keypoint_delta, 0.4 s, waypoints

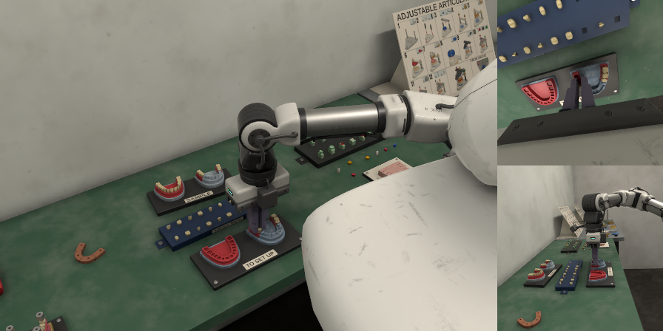R 10 649 680, 0 100 0, 87 0 50, 6. Base. Camera 689, -1 60 80, 100 1 0

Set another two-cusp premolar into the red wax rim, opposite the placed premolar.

R500501500492500495509500505
